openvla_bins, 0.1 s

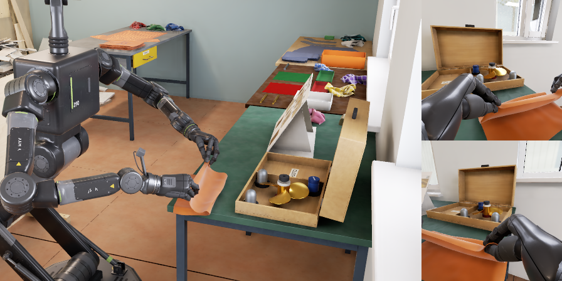R -60 161 1517, 45 43 78, 89 -26 -37, 0, tips 16 42 125, 24 51 126, 7 49 125, -10 42 56, -22 41 51. L -12 72 1709, 7 89 -44, -89 25 37, 0, tips 13 -43 125, 26 -49 125, 4 -53 126, -10 -43 56, -22 -42 51. Base. Camera 1556, 2 -93 -36

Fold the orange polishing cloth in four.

127 128 129 127 129 126 0 128 128 128 128 128 128 128 128 128 128 128 128 128 128 128 127 128 128 127 128 127 0 128 128 128 128 128 128 128 128 128 128 128 128 128 128 128 128 128 128
